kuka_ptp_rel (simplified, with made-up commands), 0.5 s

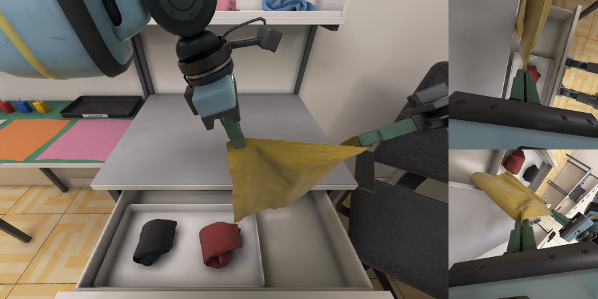R joints 146 73 -100 106 145 -63 162, 497 -250 319, 9 83 -55, -70 45 56, 2. L joints 146 20 -87 94 113 -78 -14, 495 -23 320, 2 -34 -94, -100 0 -2, 2. Torso joints 258. Base. Head 0 42. Camera 242 0 524, 74 0 -67, 0 -100 0

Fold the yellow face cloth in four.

R: PTP_REL {A1 -6.30, A2 -7.08, A3 -0.27, A4 -9.08, A5 0.93, A6 1.98, A7 -6.54}
R: GRIP(0.1)
L: PTP_REL {A1 -4.09, A2 -1.05, A3 -2.82, A4 -7.59, A5 -2.20, A6 1.40, A7 -7.85}
L: GRIP(0.0)
